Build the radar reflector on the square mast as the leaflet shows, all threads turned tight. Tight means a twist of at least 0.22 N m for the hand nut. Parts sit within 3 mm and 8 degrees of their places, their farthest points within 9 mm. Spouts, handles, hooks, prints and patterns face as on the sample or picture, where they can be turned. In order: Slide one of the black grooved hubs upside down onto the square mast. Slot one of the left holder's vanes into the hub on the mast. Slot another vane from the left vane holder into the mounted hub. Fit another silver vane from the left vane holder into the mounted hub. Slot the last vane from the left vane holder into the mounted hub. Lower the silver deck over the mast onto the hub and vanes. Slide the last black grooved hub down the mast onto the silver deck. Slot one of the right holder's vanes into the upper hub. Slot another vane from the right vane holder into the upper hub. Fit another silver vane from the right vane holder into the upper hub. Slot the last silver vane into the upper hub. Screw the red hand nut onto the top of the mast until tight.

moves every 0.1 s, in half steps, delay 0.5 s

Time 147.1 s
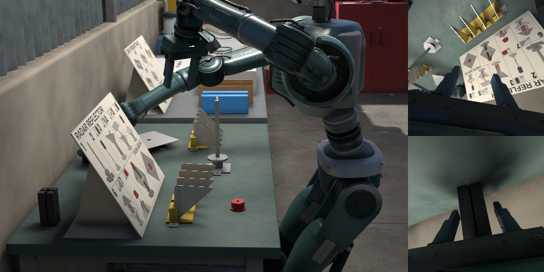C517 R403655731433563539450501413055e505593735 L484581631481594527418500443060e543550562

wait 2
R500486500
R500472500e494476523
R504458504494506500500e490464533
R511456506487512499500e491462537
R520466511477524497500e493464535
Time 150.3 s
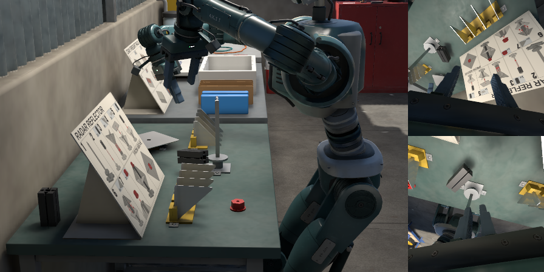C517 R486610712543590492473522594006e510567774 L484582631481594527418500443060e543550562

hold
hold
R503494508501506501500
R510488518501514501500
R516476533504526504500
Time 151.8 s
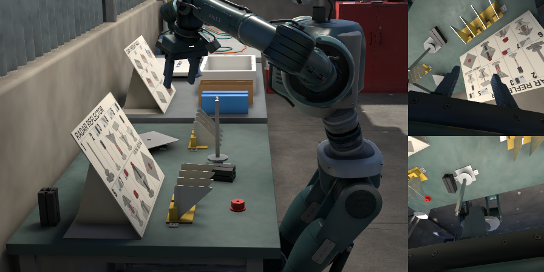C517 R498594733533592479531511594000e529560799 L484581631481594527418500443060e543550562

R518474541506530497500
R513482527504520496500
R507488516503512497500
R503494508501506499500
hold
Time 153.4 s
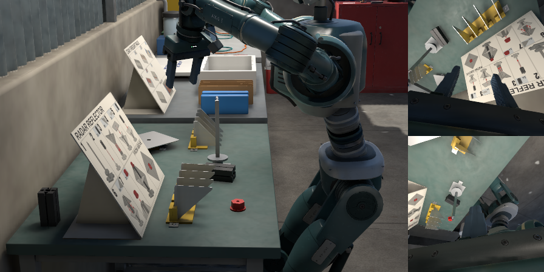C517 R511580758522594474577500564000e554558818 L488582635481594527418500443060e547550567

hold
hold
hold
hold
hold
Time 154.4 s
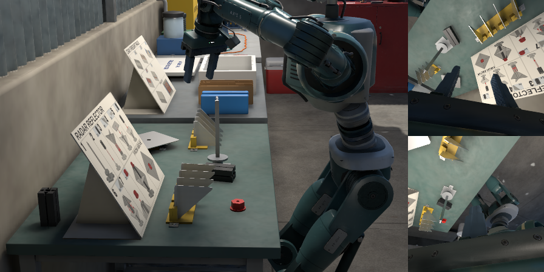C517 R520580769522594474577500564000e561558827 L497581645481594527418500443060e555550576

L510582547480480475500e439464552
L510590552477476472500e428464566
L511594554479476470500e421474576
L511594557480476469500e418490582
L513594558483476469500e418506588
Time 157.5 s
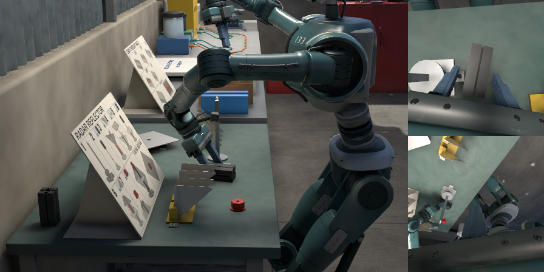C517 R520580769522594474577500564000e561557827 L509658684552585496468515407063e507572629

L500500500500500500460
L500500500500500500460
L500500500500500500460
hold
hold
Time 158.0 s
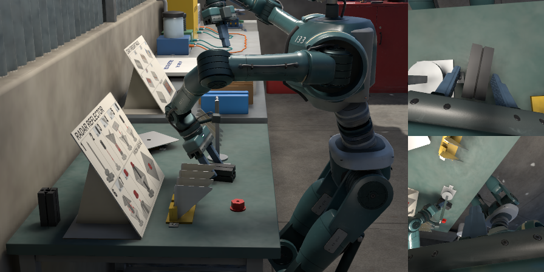C517 R520580769522594474577500564000e561557827 L509659684551586495468514406049e507572629

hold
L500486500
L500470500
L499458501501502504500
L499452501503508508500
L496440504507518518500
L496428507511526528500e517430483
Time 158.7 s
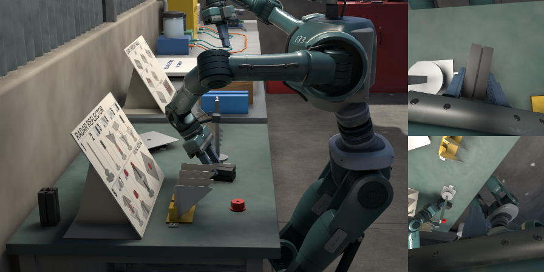C517 R520580769522594474577500564000e561557827 L509658684551586495468514406039e507572629

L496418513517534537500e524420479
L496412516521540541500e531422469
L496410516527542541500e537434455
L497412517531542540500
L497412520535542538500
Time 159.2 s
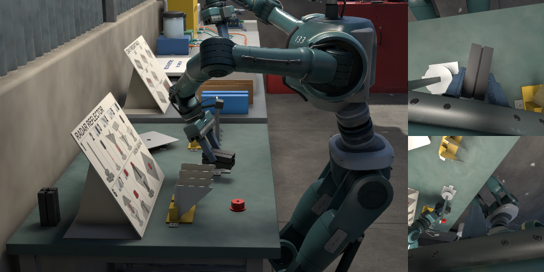C517 R520580769522594474577500564000e561558827 L508644685539592495456514411039e509560625

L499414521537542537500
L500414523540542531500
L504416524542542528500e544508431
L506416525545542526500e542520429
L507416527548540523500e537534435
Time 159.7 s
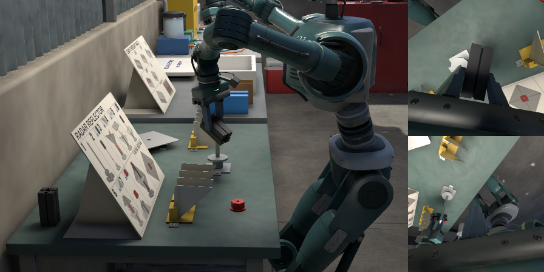C517 R520580769522594474577500564000e561557827 L508622689503599511423510437039e519545612

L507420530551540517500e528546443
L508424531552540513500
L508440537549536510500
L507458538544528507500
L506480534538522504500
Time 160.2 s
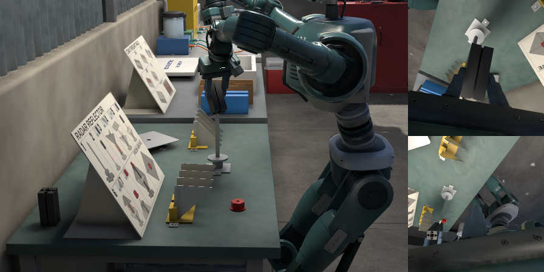C517 R520580769522594474577500564000e561558827 L509600695490586550404504474039e530548595

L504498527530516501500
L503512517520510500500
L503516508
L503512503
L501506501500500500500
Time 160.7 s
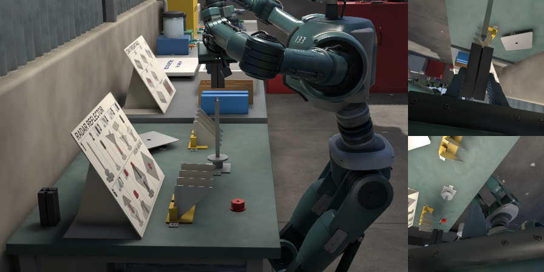C517 R520580769522594474577500564000e561558827 L511586704503558581400500504039e531561588

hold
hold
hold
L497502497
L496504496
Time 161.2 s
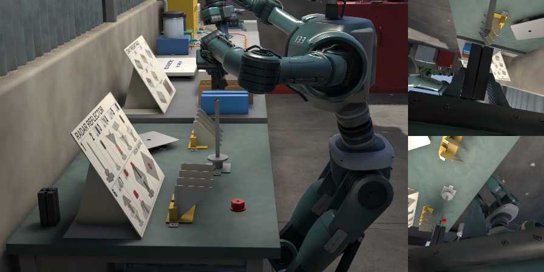C517 R520580769522594474577500564000e561558827 L511589707507550586400500508039e530567588

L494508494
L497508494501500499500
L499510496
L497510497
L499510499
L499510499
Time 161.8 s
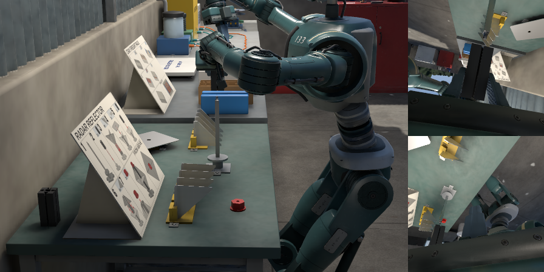C517 R520580769522594474577500564000e561558827 L511590706507550586400500508039e530568588

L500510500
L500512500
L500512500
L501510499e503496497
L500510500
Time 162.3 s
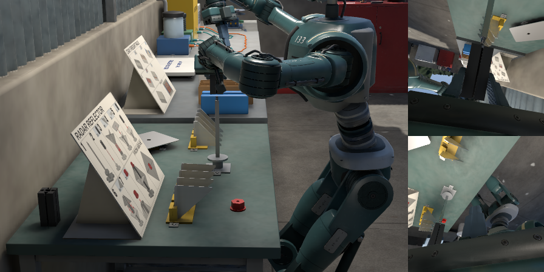C517 R520580769522594474577500564000e561558827 L510592706507550586400500508039e530569587

L500510500
L500510500
L500510500
L500510500
L500512500
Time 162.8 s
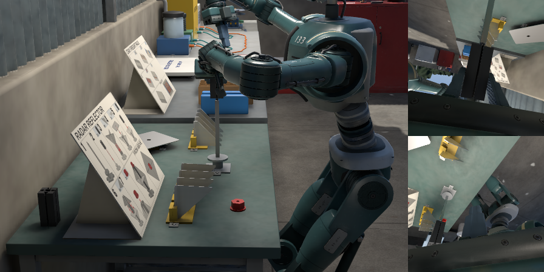C517 R520580769522594474577500564000e561558827 L510595706507550586400500508039e531570587

L500510500
L500506500
L500504500
hold
hold
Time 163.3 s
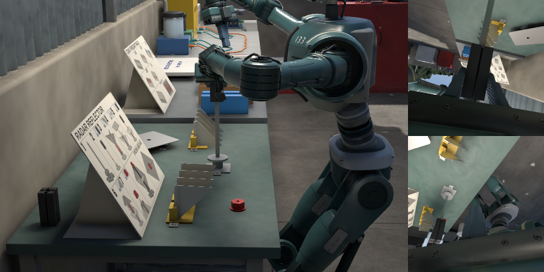C517 R520580769522594474577500564000e561558827 L510598706507550586400500508039e530571587

hold
L500512500
L500528500
L503550500
L503568500
L503580500e497532503
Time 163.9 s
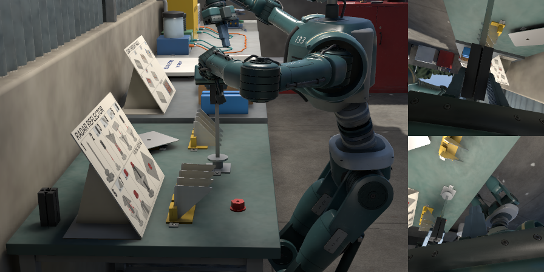C517 R520580769522594474577500564000e561558827 L510599706507550586400500508039e530571587

L501584499500502500500e494532508
L503586500
L503586500
L503584500
L504580499
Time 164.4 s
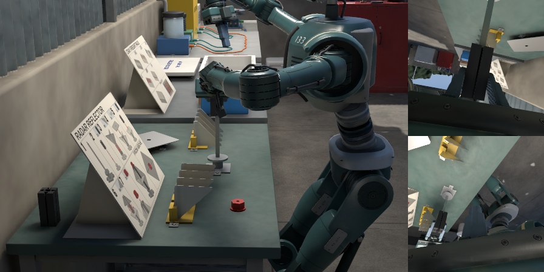C517 R520580769522594474577500564000e561558827 L510613706507549587400500508039e530578587

L504566499
L504550499
L504532499
L504518499
L504508499
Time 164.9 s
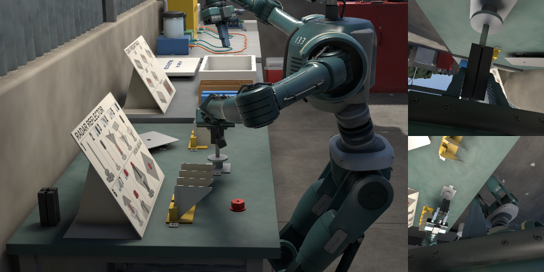C517 R520580769522594474577500564000e561558827 L510634706507549587400500508039e529589589

hold
hold
L503500500500502500521
L503498497
L501490490500500500500e504488493
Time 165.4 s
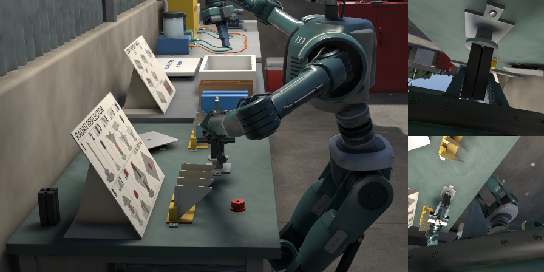C517 R520580769522594474577500564000e561558827 L509642706507549587400500508039e530594590

L497480480
L496470470
L494462460500500500462
L494458452499498499500
L492462449494496497500
L489472446487490490500
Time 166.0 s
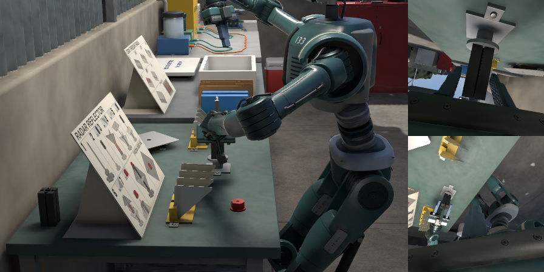C517 R520580769522594474577500564000e561558827 L510641704507549587400500508060e531592588

L487484445482482484500
L485494436473474479500e527452476
L483498426466466477500e530454479
L480500421463458475500e531462480
L480504421462452473500
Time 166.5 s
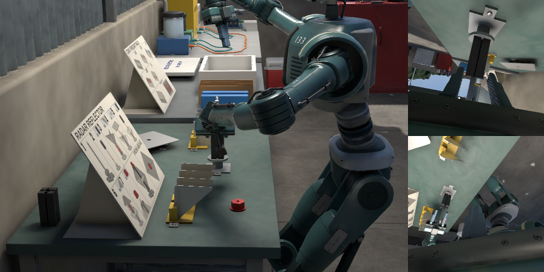C517 R520580769522594474577500564000e561558827 L508632693506552585400502506036e540586580

L477508424462444476500
L476510425459434479500
L473510428460426483500
L470510434465420487500
L468506445469418494500
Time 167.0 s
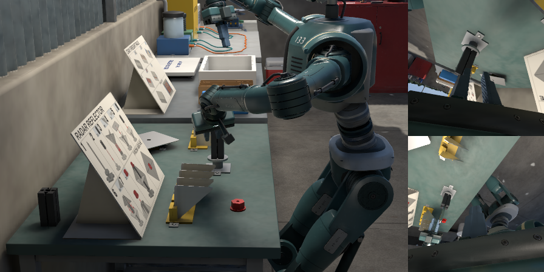C517 R520580769522594474577500564000e561558827 L504631675496572569405519474022e548576575

L468502459473422501500e463482520
L470500476482434507500e460482523
L476500487489446511500
L484510496493462510500
L492520500497478506500
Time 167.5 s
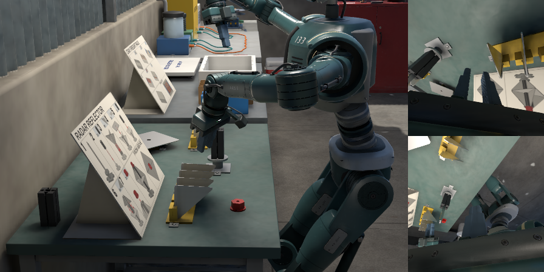C517 R520580769522594474577500564000e561558827 L497633656477592531444514418022e547573575

L497526500500490503500
L500520500499496501500
L501512499
L500504500
hold
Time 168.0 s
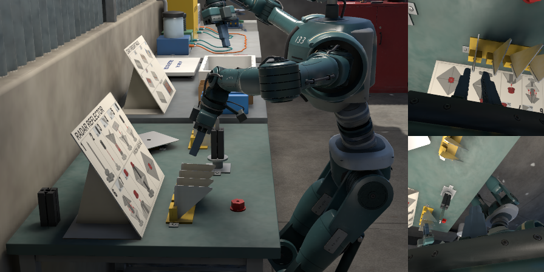C517 R520580769522594474577500564000e561558827 L491634651462592504488500401022e539571580

hold
L501512504
L503524508
L504536510
L503540508503500500500
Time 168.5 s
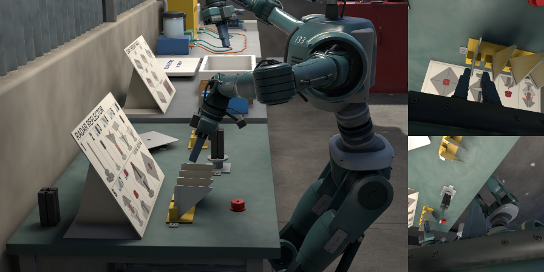C517 R520580769522594474577500564000e561558827 L491638651461592502491499400022e538572581

L503536506
L501524501500500500478
hold
hold
L500500500
hold
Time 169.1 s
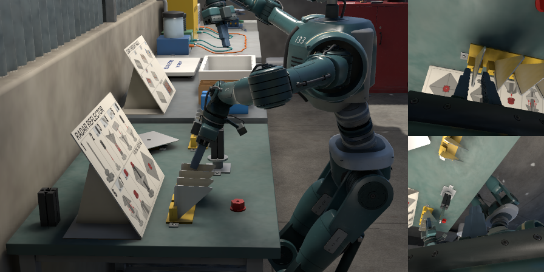C517 R520580769522594474577500564000e561558827 L491646653461592503492500400022e535576582

hold
L500498500
L500488500
L501474501e504482496
L503458500
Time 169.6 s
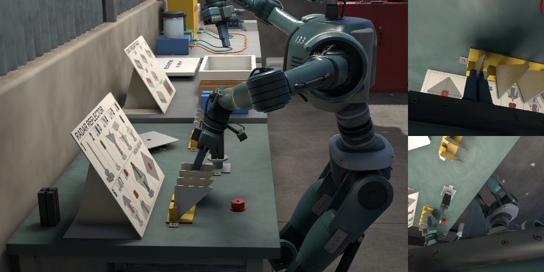C517 R520580769522594474577500564000e561558827 L492648653461592503492499400001e535576583

L501448501
L503450506500504500500
L506454514500514500500
L513456530501532499500
L518452547501552499500
L525454559499568499500
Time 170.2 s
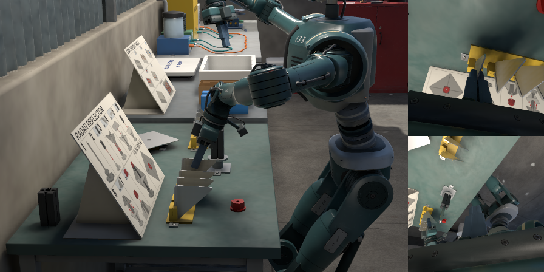C517 R520580769522594474577500564000e561557827 L492641653461592503492499400001e536572582

L528454568499578499500e487472516
L530456569497580497500
L530458569497582497500
L532458572499584499500
L532462569499582499500
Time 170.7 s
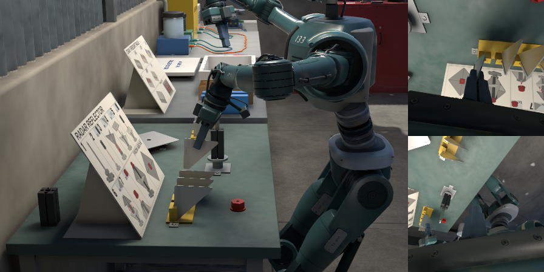C517 R520580769522594474577500564000e561557827 L495629660464592514464500407001e537568582

L530468566499578499500
L528474562499570499500e459486549
L523484554499556499500e463488548
L518492544499544501500
L511500531500526500500
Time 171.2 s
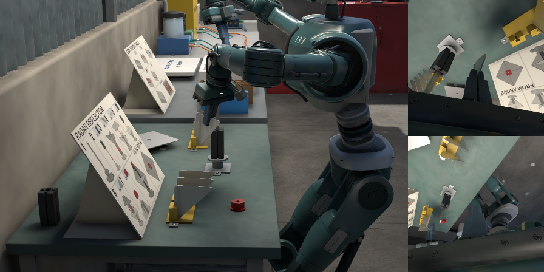C517 R520580769522594474577500564000e561558827 L504618679483593532411499454001e529562589

L506504520500512500500
L501504510500504500500
hold
hold
hold
